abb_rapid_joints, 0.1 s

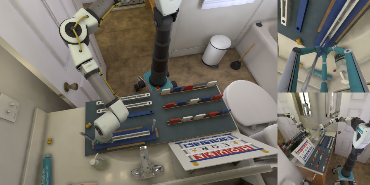R joints 75 66 -106 77 74 -71 35, 489 -659 113, -13 -29 -95, 96 -28 -4, 3, tips 0 -11 199, 4 5 197, -4 5 197. Torso joints 536. Base. Camera 737 -507 945, -45 16 -88, 42 90 -5
MoveAbsJ [75.0,66.2,-106.0,77.5,74.5,-71.5,34.8], vmax, fine, tool0;
g_MoveTo 3.5;
Set_thumb [0.0,-10.8,198.7];
Set_index [4.3,5.3,197.1];
Set_middle [-4.3,5.3,197.2];
Set_torso [535.7];
Set_base [0.0,0.0,0.0];

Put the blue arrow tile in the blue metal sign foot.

MoveAbsJ [74.9,64.5,-105.9,74.7,76.2,-72.9,33.0], vmax, fine, tool0;
g_MoveTo 4.4;
Set_thumb [0.0,3.7,193.6];
Set_index [-9.2,-5.2,191.0];
Set_middle [9.1,-5.2,191.1];
Set_base [0.0,-0.3,0.0];
